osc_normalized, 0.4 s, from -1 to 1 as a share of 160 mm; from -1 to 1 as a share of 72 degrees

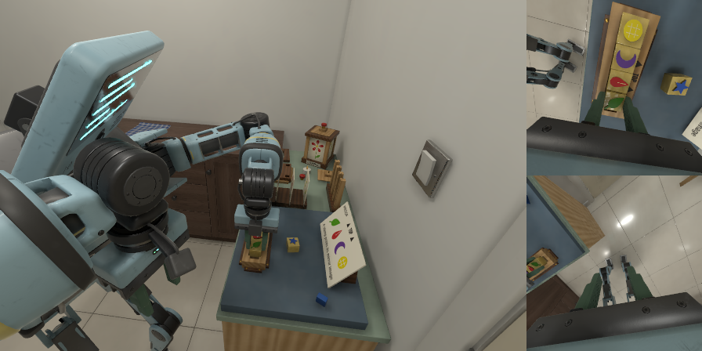R 404 -59 261, 0 0 -100, 0 -100 0, 46. L 421 239 81, 0 -1 -100, 94 34 0, 32. Base. Camera 632 -199 617, -35 77 -53, 90 44 4

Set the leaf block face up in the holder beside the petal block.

[0.000, 0.000, 0.000, 0.000, 0.000, 0.000, 0.17, -0.004, 0.006, -0.027, 0.000, 0.000, 0.000, 0.50, 0.000, 0.000, 0.000]
